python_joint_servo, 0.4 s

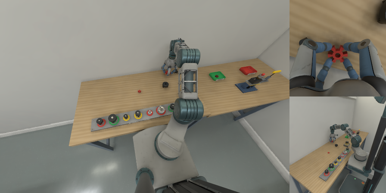R joints 43 -30 51 62 0 67 -79, 671 -232 34, 0 0 -100, 41 91 0, 49, tips 0 -34 157, 34 0 157, 0 34 157, -34 0 157. Torso joints 576. Base. Head -12 56. Camera 10 148 686, 54 -12 -83, -21 -98 0
arm.servo_j([0.758, -0.521, 0.886, 1.087, -0.005, 1.168, -1.383])
arm.gripper.move(0.049)
arm.move_thumb(0.000, -0.034, 0.157)
arm.move_index(0.034, 0.000, 0.157)
arm.move_middle(0.000, 0.034, 0.157)
arm.move_ring(-0.034, 0.000, 0.157)
torso.move(0.576)
base.move(0.000, 0.000, 0.000)
head.move(-0.215, 0.979)

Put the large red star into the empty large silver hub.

arm.servo_j([0.932, -0.794, 0.555, 1.455, 0.001, 1.130, -1.215])
arm.gripper.move(0.034)
arm.move_thumb(0.000, -0.024, 0.153)
arm.move_index(0.018, 0.000, 0.151)
arm.move_middle(0.000, 0.019, 0.151)
arm.move_ring(-0.019, 0.000, 0.151)
head.move(-0.212, 0.976)
